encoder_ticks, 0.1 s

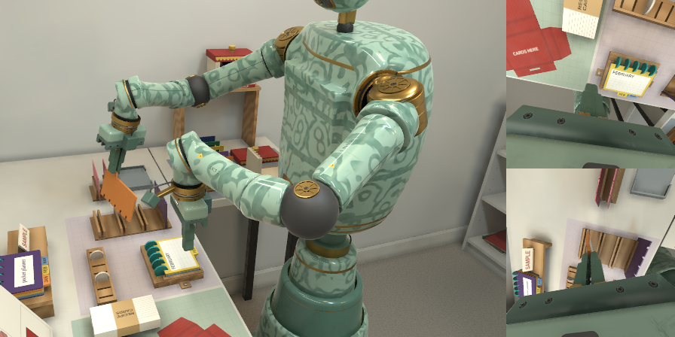R joints 61 26 -55 88 88 -125 -30, 557 -181 967, 23 -10 -97, -86 -49 -15, 4. L joints 73 36 -82 105 107 -109 -73, 437 149 938, 0 0 -100, 8 -100 0, 0. Torso joints 376. Base. Camera 628 980 1546, -33 -83 -44, -94 33 8
2745,2340,1426,3052,3051,620,1710,4,2878,2463,1115,3247,3261,806,1220,0,376,0,0,2048

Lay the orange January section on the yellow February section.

2736,2346,1400,3126,2968,639,1611,0,2878,2463,1115,3247,3261,806,1220,0,376,0,0,2048
